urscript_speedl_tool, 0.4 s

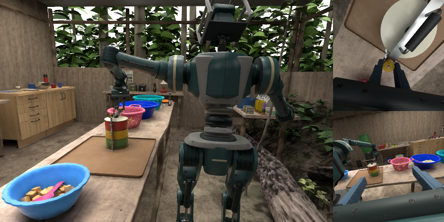R 480 22 1286, -99 7 13, 12 -8 99, 110. L -291 232 1194, 0 100 0, -96 0 -29, 25. Base. Camera 459, 0 20 98, 100 -2 0

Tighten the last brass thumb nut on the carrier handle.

speedl(in_tool([0.000, 0.000, 0.000, 0.00, 0.00, 0.00]), a=5) # right
rq_move(0) # right
speedl(in_tool([0.000, 0.000, 0.000, 0.00, -0.02, -0.79]), a=5) # left
rq_move(173) # left
set_base([0.000, 0.000, 0.000])
